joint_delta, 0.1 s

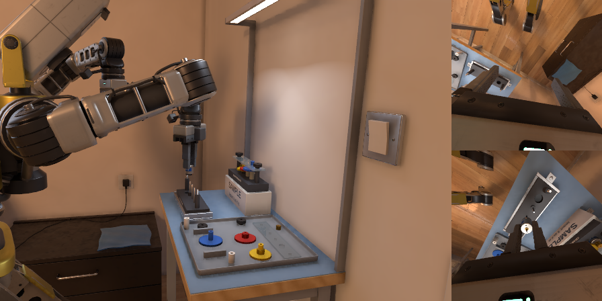R joints 111 14 -107 82 -67 83 -53, 467 -26 938, -1 0 -100, 90 45 -1, 22. L joints 129 44 -90 121 -52 98 -100, 292 137 1064, 0 0 -100, 0 100 0, 110. Torso joints 322. Base. Camera -40 -886 1168, 59 79 -18, 80 -59 3

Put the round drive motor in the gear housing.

R468424501403493496494478 B500500500
